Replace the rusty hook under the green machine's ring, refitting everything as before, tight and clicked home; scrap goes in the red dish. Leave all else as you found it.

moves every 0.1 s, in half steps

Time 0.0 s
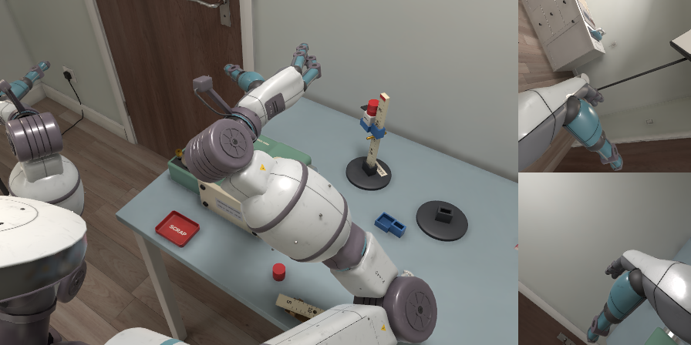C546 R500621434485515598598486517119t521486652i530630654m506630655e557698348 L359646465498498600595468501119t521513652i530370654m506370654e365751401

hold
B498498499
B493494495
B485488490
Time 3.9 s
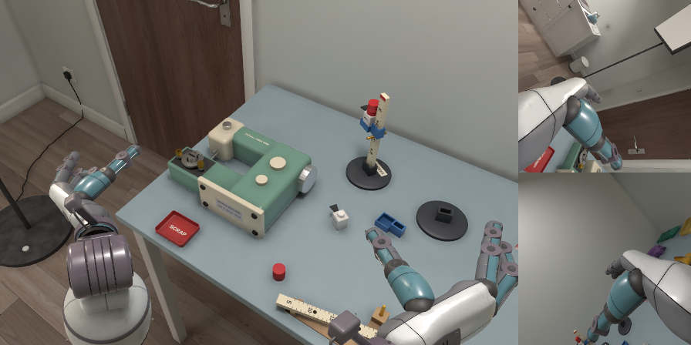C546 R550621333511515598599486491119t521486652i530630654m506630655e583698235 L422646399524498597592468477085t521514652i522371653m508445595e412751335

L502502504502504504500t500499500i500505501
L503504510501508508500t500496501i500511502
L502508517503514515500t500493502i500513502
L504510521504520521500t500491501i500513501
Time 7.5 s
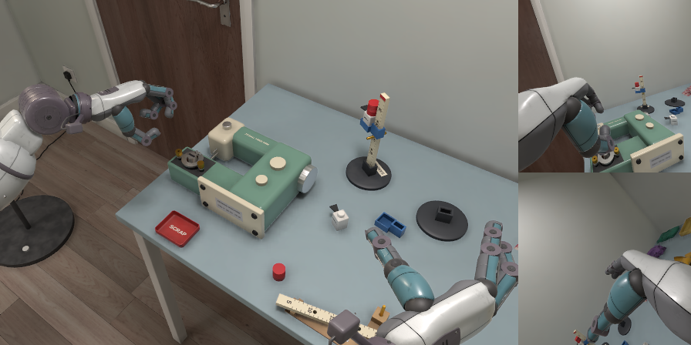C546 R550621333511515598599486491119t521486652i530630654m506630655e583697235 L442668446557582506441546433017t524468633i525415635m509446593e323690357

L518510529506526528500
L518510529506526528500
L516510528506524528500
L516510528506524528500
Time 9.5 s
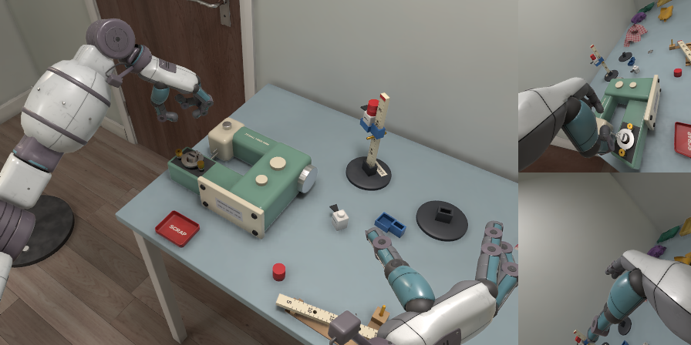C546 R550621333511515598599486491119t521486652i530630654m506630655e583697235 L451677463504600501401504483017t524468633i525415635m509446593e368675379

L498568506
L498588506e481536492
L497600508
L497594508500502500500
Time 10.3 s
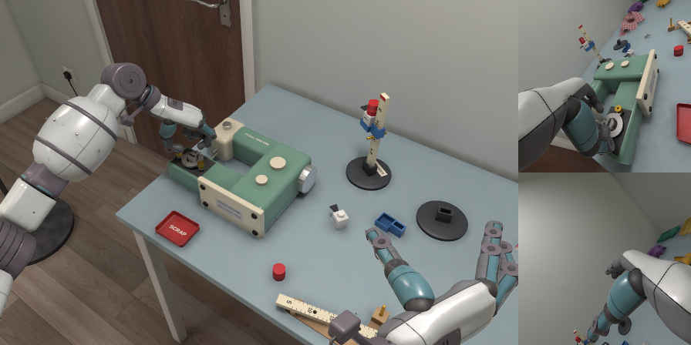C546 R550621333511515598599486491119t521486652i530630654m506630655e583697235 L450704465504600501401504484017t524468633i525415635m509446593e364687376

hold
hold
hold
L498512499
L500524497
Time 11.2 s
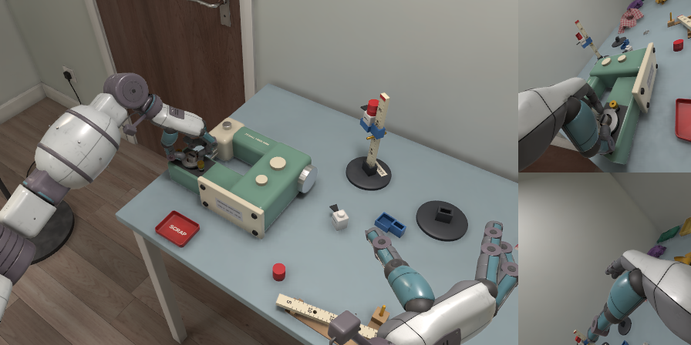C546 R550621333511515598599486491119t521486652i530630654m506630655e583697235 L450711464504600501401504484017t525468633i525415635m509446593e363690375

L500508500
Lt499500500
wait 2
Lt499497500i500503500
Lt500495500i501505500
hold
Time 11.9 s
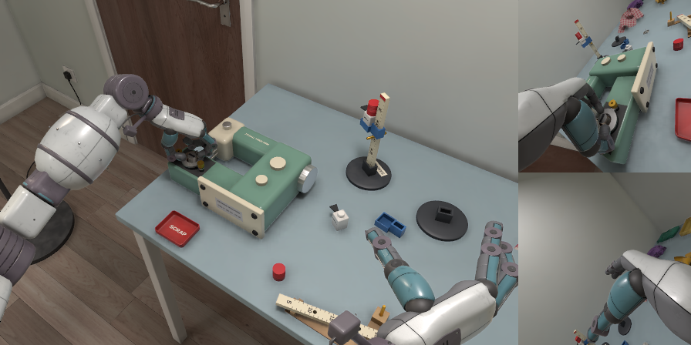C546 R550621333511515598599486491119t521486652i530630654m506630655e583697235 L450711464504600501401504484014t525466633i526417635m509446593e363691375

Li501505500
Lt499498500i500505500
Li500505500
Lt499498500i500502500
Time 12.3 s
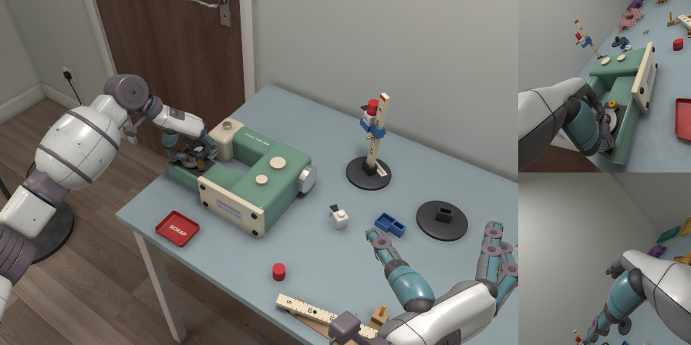C546 R550621333511515598599486491119t521486652i530630654m506630655e583697235 L450711464504600501401504484009t525464633i526422635m509446593e363691375

Lt499497500i500499500
Lt500496500
hold
Lt500496500
Lt500495498i501507498m500500498
Lt500489495i502513494m500501496
Lt501483492i503518491
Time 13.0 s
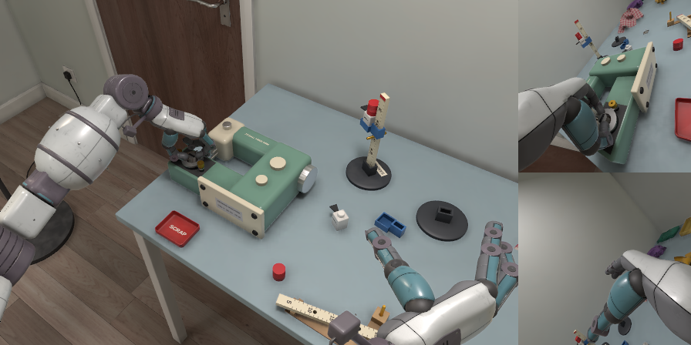C546 R550621333511515598599486491119t521486652i530630654m506630655e583697235 L450711464504600501401504484006t525460633i526423635m509446592e363691375

Lm500500496
Lt501483492i503517492m500500496
Lm500500496
Lm500500496
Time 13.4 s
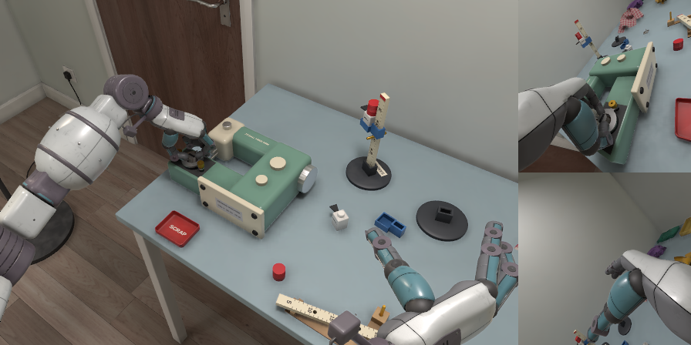C546 R550621333511515598599486491119t521486652i530630654m506630655e583697235 L450711464504600501401504484004t525460633i526424635m509446586e363691375

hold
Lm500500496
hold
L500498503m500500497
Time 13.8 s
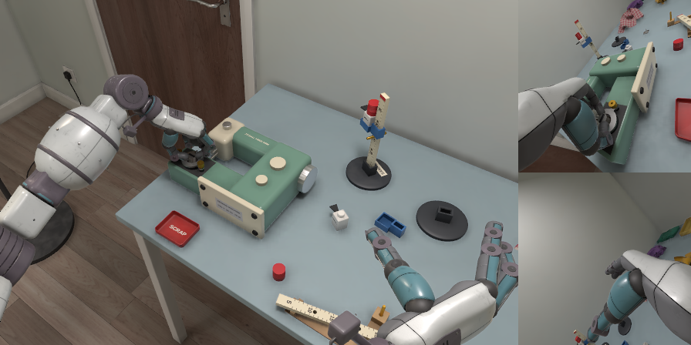C546 R550621333511515598599486491119t521486652i530630654m506630655e583697235 L450711464504600501401504484004t525460633i526424635m509446582e363691375

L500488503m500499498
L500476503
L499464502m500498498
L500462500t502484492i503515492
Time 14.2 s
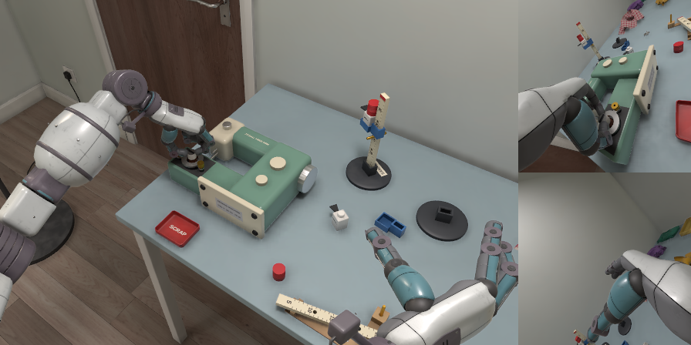C546 R550621333511515598599486491119t521486652i530630654m506630655e583697235 L450707465504600501401504484005t524460633i526424635m509445579e364689375

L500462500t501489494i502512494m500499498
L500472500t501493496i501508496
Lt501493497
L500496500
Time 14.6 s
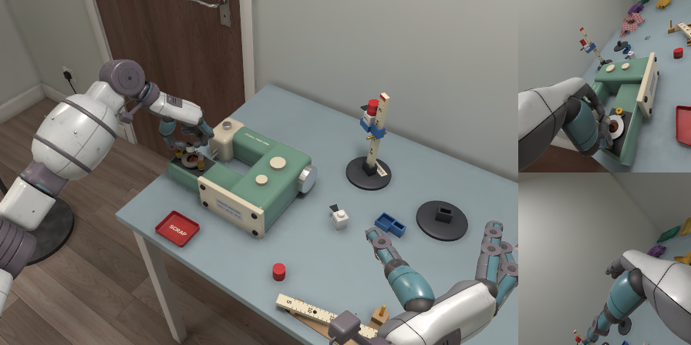C546 R550621333511515598599486491119t521486652i530630654m506630655e583697235 L450701464504600501401504484006t524460633i526424635m509444578e365687376

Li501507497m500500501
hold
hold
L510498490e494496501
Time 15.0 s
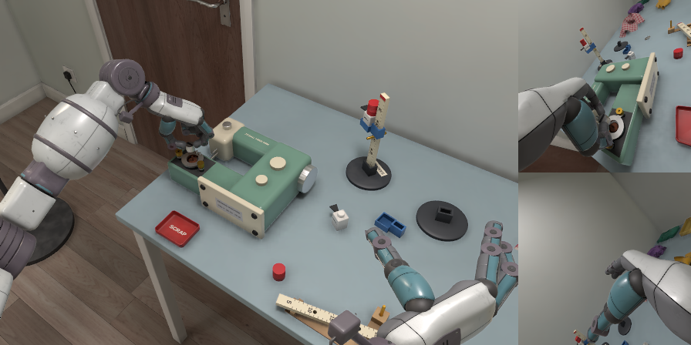C546 R550621333511515598599486491119t521486652i530630654m506630655e583697235 L450701464504600501401504484006t524460633i526424635m509444578e365687376

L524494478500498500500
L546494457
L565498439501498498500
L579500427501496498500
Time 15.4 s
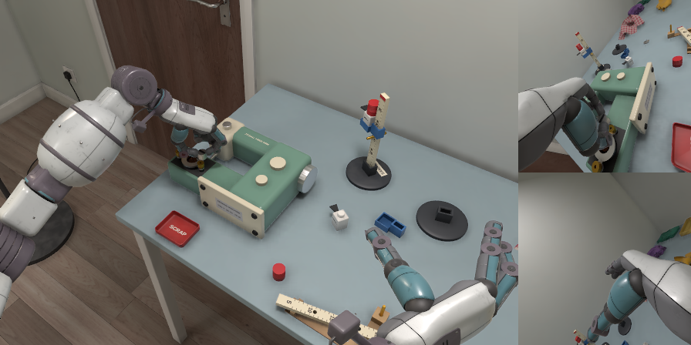C546 R550621333511515598599486491119t521486652i530630654m506630655e583698235 L461701455504600502402504483006t524460633i526424635m509444578e364689375

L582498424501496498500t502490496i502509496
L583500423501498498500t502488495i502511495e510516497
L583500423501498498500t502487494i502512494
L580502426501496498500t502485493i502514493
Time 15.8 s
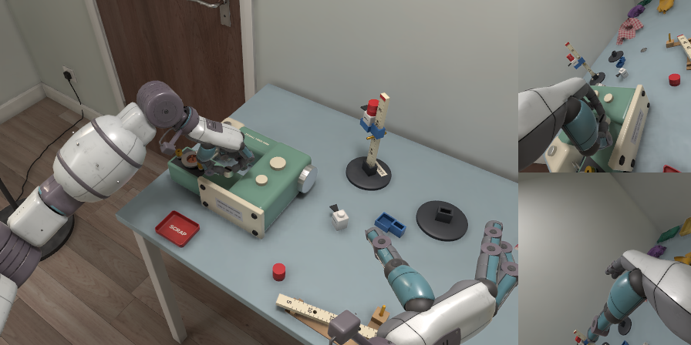C546 R550621333511515598599486491119t521486652i530630654m506630655e583697235 L478700439504600503402505480006t524460633i526424635m509444578e365692375

L574506431501496498500t503483492i503516492
L551516451t503482492i503516491
L527526475
L508528493
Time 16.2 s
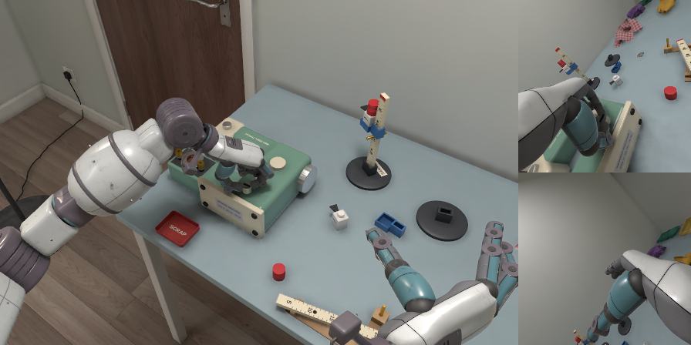C546 R551621333511515598599486491119t521486652i530630654m506630655e583697235 L487704430505600504402505479006t524460633i526424635m509444578e369696374

L501520498t502488495i502512495
L500510500t501496498i501504498
L500502500t500501500i500499500
hold
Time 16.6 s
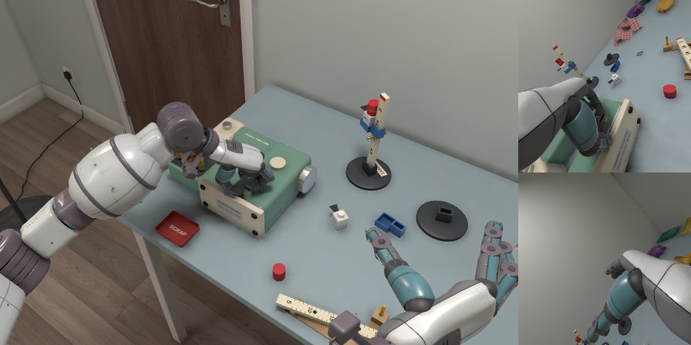C546 R550621333511515598599486491119t521486652i530630654m506630655e583697235 L487706430505600504402506479008t524461633i526422635m509444578e369697374

Lt500501500
Lt500501500i500499500
Lt500503500i500497500
Lt500508501i499493499m500501504
Lt500510501i499490499m500502509
Lt500507501i499493500m500502509
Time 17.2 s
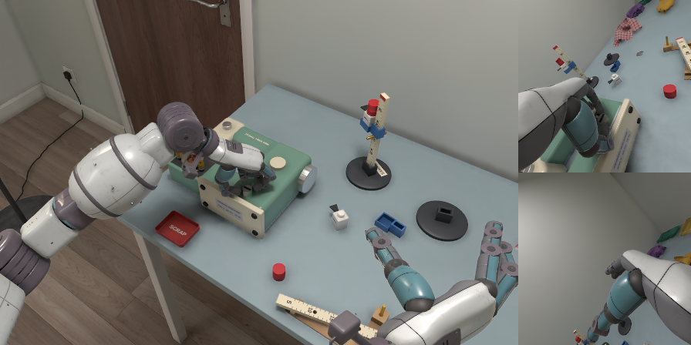C546 R550621333511515598599486491119t521486652i530630654m506630655e583698235 L487706430505600504402506479018t524469634i526415635m509445583e369697374

Lt500503500m500501509
Lm500500506
L500498500
L500492500
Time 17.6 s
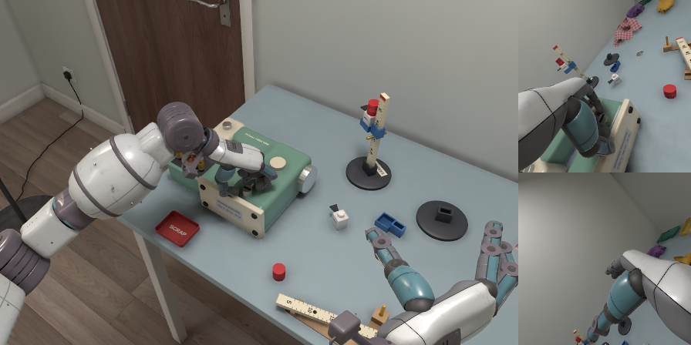C546 R550621333511515598599486491119t521486652i530630654m506630655e583698235 L487706430505600504402506479022t524471633i525412635m509446592e369697374

L500482500
L500468500m500500501
L500460500
L500466500
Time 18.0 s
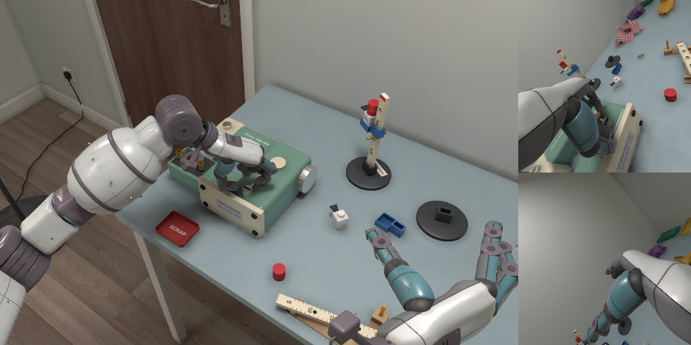C546 R550621333511515598599486491119t521486652i530630654m506630655e583697235 L487700430505600504402506479022t524472634i525412635m509446593e370695375

L500476500
L500488500
hold
hold
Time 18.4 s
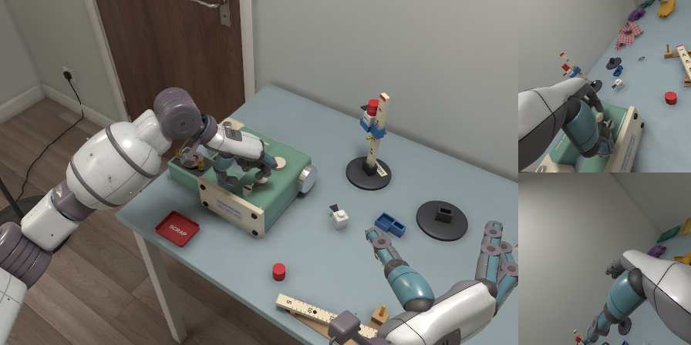C546 R550621333511515598599486491119t521486652i530630654m506630655e583698235 L487697430505600504402506479022t524472634i525412635m509446593e371694375

hold
Lt500502505i500496507m500500505
Lt500513515i501483517m499497525
Lt500526519i503469518m498472550
Lt499533513i504469510m500433553
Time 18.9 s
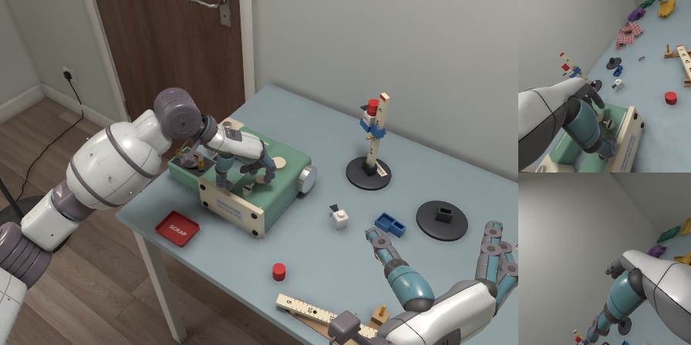C546 R550621333511515598599486491119t521486652i530630654m506630655e583698235 L487697430505600504402506479061t524491651i527386654m507433634e371694375

Lt499529504i507478502m501436534
Lt498517499i506491500m503453510
Li504496500m501480500
Lm501491499
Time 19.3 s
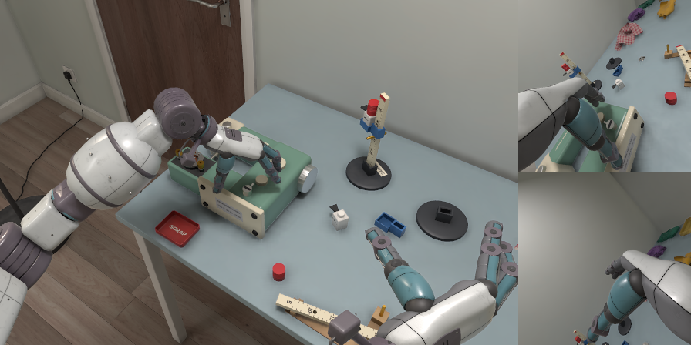C546 R550621333511515598599486491119t521486652i530630654m506630655e583697235 L487697430505600504402506479119t522513652i533371654m509372655e371694375

L499500502t499497501i501501501m500502500
L488500509t499494501i500505501m500508500e489492501
L474502520500498500500t499491501i500509501m500511500
L453504537499496502500t500489501i500510500m500511500
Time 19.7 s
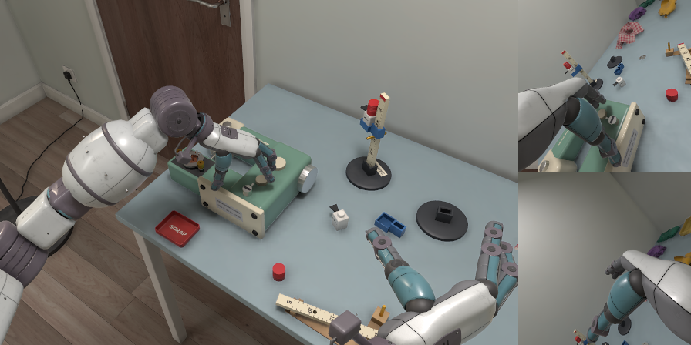C546 R551621333511515598599486491119t521486652i530630654m506630655e583698235 L484697433505600504403505478107t521507653i533380656m509380655e369693375

L437506552499494502500t500490501i500506499m500510500
L424506562497494500500t500493500i500506499m500511500
L420508564497494500500i500508500m500511500
L419508566499494502500t500499498i500510500m500511500
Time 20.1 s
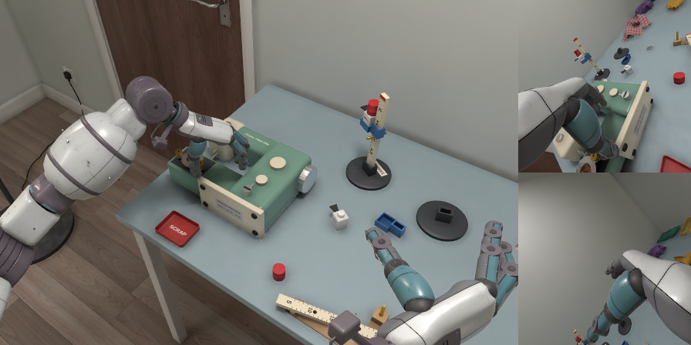C546 R550621333511515598599486491119t521486652i530630654m506630655e583698235 L468699445504600502404504474085t521498654i533389655m509394655e362692374

L419508566499494502500t500496499i500511500m500511500
L419506566499494502500t500492500i500511500m500511500e474482498
L419508566499494502500t500490500i500511500m500511500e478480498
L424506562499494502500t500489500i500510500m500511500e486484499
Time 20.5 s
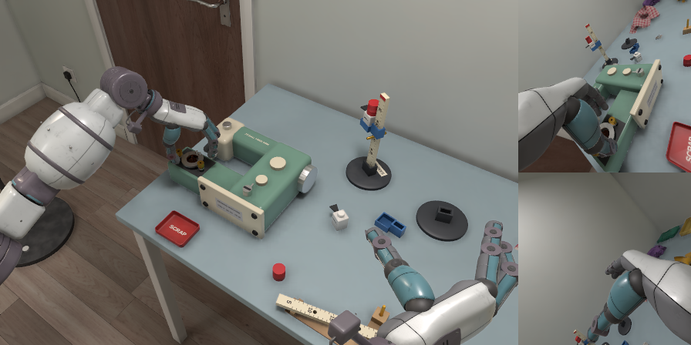C546 R550621333511515598599486491119t521486652i530630654m506630655e583697235 L451700459503600501405504470063t521489653i533403655m509408655e357689374

L431506556499494502500t500489500i500511500m500511500e492486501
L448506544t500489500i500511500m500506500
L466502527t500489500i500511500m500505500
L485502513502498501500t500489500i500506500
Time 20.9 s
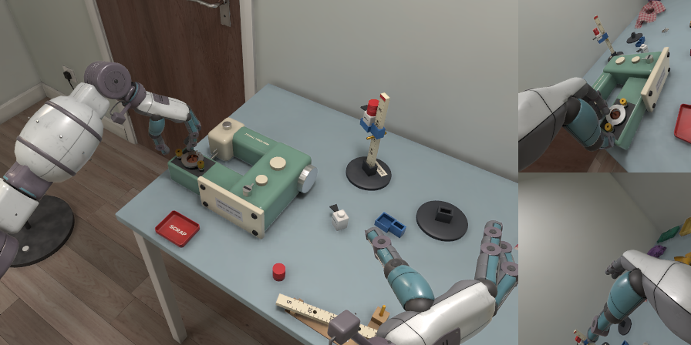C546 R550621333511515598599486491119t521486652i530630654m506630655e583698235 L442701467503600500405503468038t521475653i533416655m509417655e356686374

Lt500489500i500504500
Lt500498499i500503499m500503499
Lt501490497i500507498m500507497
Lt500498500i501500500m501500500
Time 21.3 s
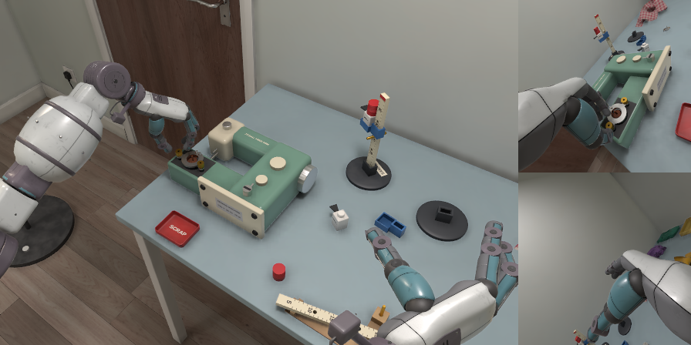C546 R550621333511515598599486491119t521486652i530630654m506630655e583698235 L441701467503600501406503467023t522466652i533422654m509422653e356686374

Lt500499500i500499500m500499500
Lt500493499i499502499m500502499
Lt500500501i500499501m500498501
L500502500t500498500i500501500m500500501
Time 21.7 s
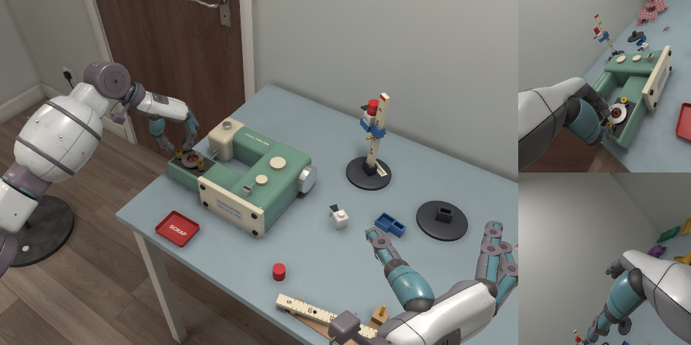C546 R550621333511515598599486491119t521486652i530630654m506630655e583698235 L441701467503600501406503467022t522463652i533421654m509421654e356686374

L498508499t499503501i501497501m500497501
L498516499499500502500
L498520499
L500518500i500499500
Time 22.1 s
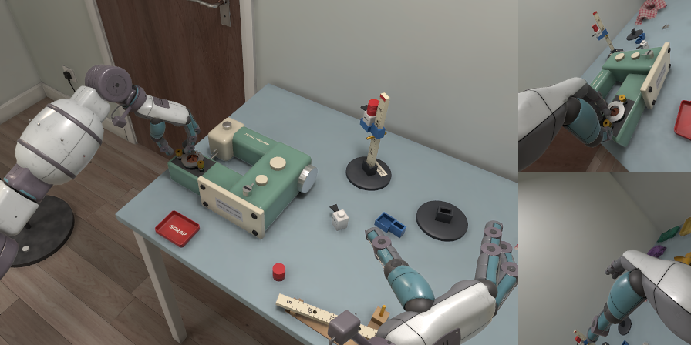C546 R550621333511515598599486491119t521486652i530630654m506630655e583698235 L441705467502600500406502467025t521465653i534419655m509419654e356687374

L500510500
hold
L500500500t500499500i500502500m500501500
Lt500496500i500505500m500504500
hold
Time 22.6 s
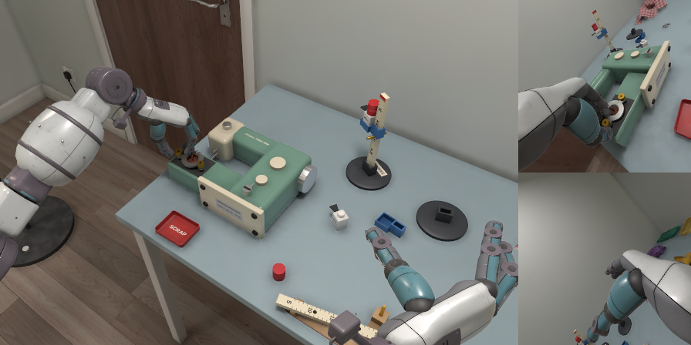C546 R550621333511515598599486491119t521486652i530630654m506630655e583697235 L441705467502600500406502467023t521464653i534421655m509420654e356688374

Lt500496500i500505500m500504500
Lt500497500i500505500m500504500
Lt500497500i500505500m500504500
Lt500501500i500505500m500505500
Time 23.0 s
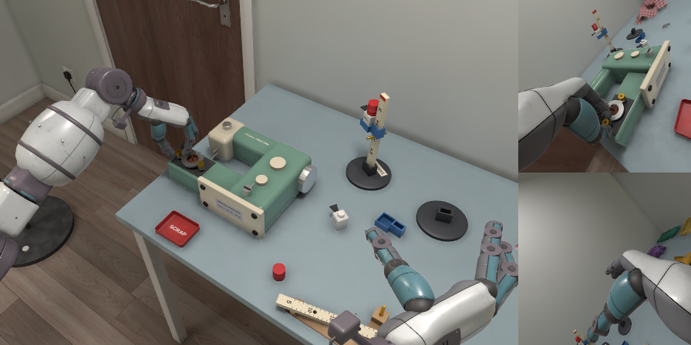C546 R550621333511515598599486491119t521486652i530630654m506630655e583698235 L441705467502600500406502467013t521460653i534427655m509426654e356688374

Li500505500m500505500
Li500501500m500505500
Lm500502500
Lt501491498i499505498m500503498
Lt502483495i498509497m499506496
Lt501489497i499507498m499504498
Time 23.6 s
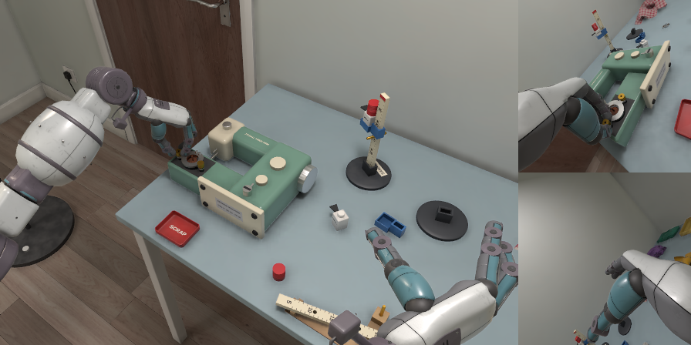C546 R550621333511515598599486491119t521486652i530630654m506630655e583698235 L441705467502600500406502467007t521458652i534431655m509431653e356688374

Lt501488497i498507498m499505498
Lt501486496i498509497m500506497
Lt502485496
Lt502484495i498510496m500507497
hold
Lt502484495
L500500500500498500500
L500500500500490500500
L500500500500480500500
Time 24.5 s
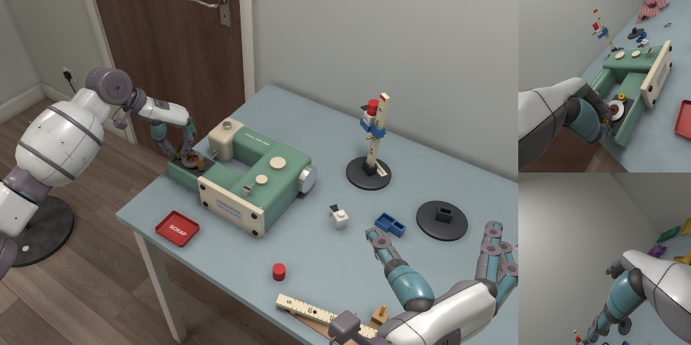C546 R550621333511515598599486491119t521486652i530630654m506630655e583698235 L441705467502600500406502466006t521458653i534431654m509431654e355688373

L500500500500470500500
L499500502500460500500
L499500502500454500500t503482495i498510497m499507497
L500500500501450498500t503480493i497512495m499508496
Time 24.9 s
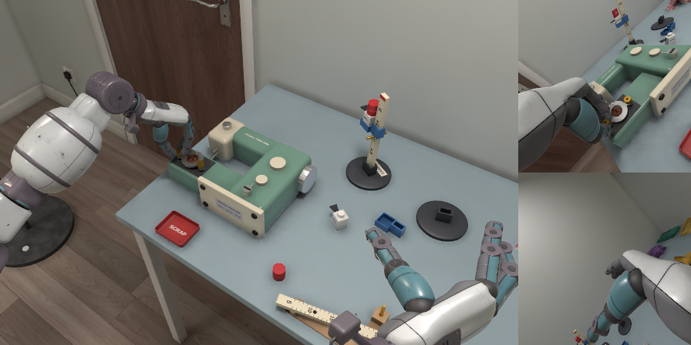C546 R550621333511515598599486491119t521486652i530630654m506630655e583698235 L441705467502600500419502441006t521458653i534432655m509432654e350689372

L500500500502450501500t503477492i497513495m499509496
L499500502502452501500t503476492
L499500502500462500500i497514495e491494498
L499500502500472500500t502482494i497510496m500507497
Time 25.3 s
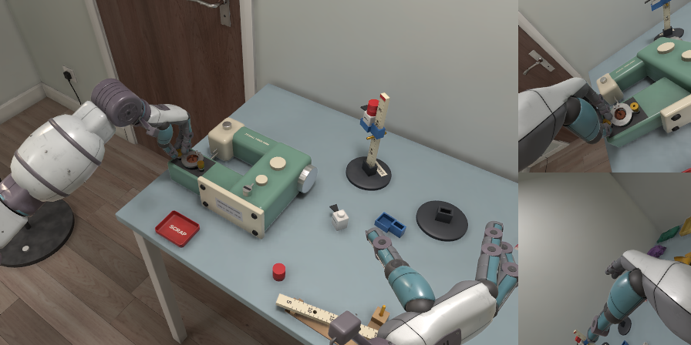C546 R551621333511515598599486491119t521486652i530630654m506630655e583698235 L441705467502600501443502418005t521457653i535432655m508432654e347689370

L499500502500484500500t501494498i499503499m500502499
Lt500501500i499500500m500499500
Li500499500
Lt500501500m500499500
Li500499499
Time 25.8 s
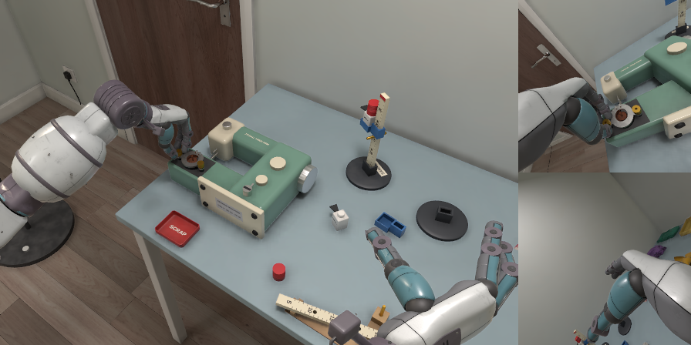C546 R550621333511515598599486491119t521486652i530630654m506630655e583697235 L441705467502600502449502414009t521460653i535430655m509431654e347689370

Lt500502499i500497499m500497499
Lt500506500i500492500m500492500
Li500490499m500492500
Lt500503501i499494500m500494501
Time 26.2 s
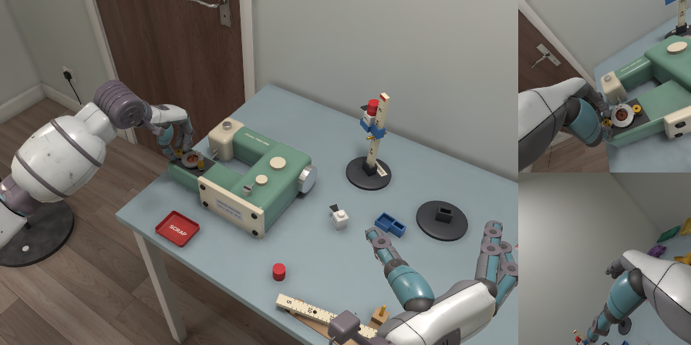C546 R550621333511515598599486491119t521486652i530630654m506630655e583697235 L441705467501600502449502414021t521465653i535423654m509424654e347689370

L500500503500498500500t500499500i499498500
L489500517500488500500
L484500528500480500500t500498500i500501500
L515500509500484500500
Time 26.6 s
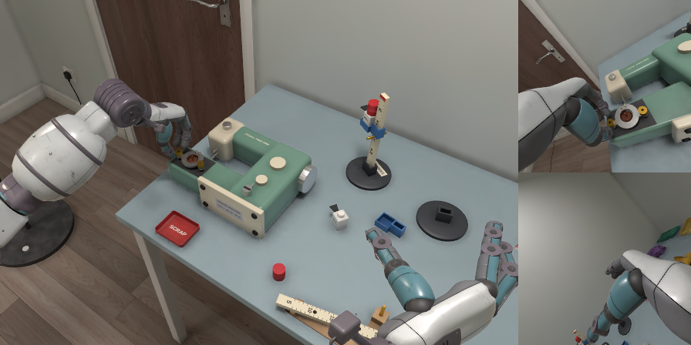C546 R550621333511515598599486491119t521486652i530630654m506630655e583697235 L439705470502600502455502411022t521464653i534421654m509421654e348689371

L553502478
L543502455
L504502455t505494499
L454500484
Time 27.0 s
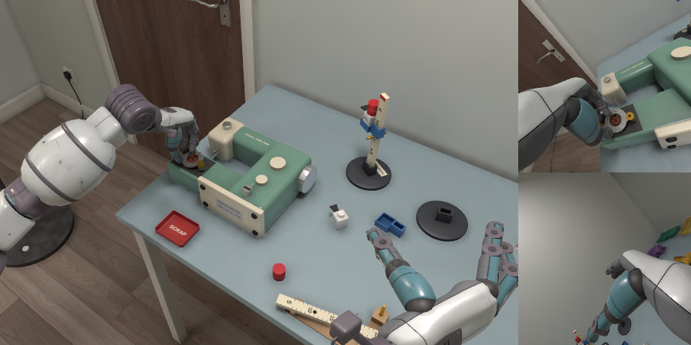C546 R551621333511515598599486491119t521486652i530630654m506630655e583697235 L445705464501600502458502409023t521464653i534420654m509421655e349690371

L434500517t501499500i500501500
L453502542m500506498
L496502545e526492512
L547502514i499503499e542498517
